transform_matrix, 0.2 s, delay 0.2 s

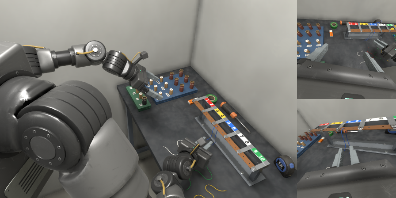R 466 -511 97, 84 -44 -31, -46 -89 0, 20. L 600 -282 218, 28 -72 -63, -93 -36 0, 110. Camera -110 -425 813, 72 18 -67, 25 -97 0
right matrix: 0.277 -0.459 0.844 0.466 -0.143 -0.888 -0.436 -0.511 0.950 0.000 -0.312 0.097; gripper: 0.020
left matrix: 0.223 -0.935 0.277 0.600 -0.591 -0.355 -0.725 -0.282 0.775 -0.002 -0.631 0.218; gripper: 0.110

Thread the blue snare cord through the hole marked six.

right matrix: 0.277 -0.459 0.844 0.482 -0.143 -0.888 -0.436 -0.514 0.950 0.000 -0.312 0.092
left matrix: 0.223 -0.935 0.277 0.600 -0.591 -0.355 -0.724 -0.282 0.775 -0.002 -0.631 0.218
